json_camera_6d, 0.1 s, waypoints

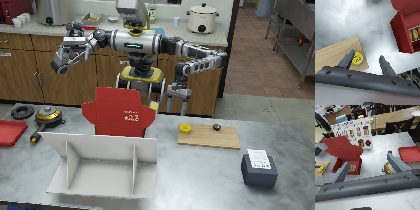R -412 -228 1431, 8 87 -49, -99 3 -11, 110. L 89 33 1420, -15 97 19, -79 -24 56, 71. Base. Camera 1706, 3 -84 -53
{"right": {"position": [-0.412, -0.228, 1.431], "rotation": [0.080, -0.495, -0.865, -0.993, 0.032, -0.109], "gripper": 0.110}, "left": {"position": [0.089, 0.033, 1.420], "rotation": [-0.588, 0.068, -0.806, -0.795, -0.235, 0.560], "gripper": 0.071}, "base": [0.000, 0.000, 0.000]}

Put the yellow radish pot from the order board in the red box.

{"right": {"position": [-0.412, -0.228, 1.432], "rotation": [0.087, -0.497, -0.863, -0.993, 0.026, -0.115], "gripper": 0.110}, "left": {"position": [0.113, 0.036, 1.429], "rotation": [-0.451, 0.031, -0.892, -0.877, -0.200, 0.436], "gripper": 0.071}, "base": [0.000, 0.000, 0.000]}
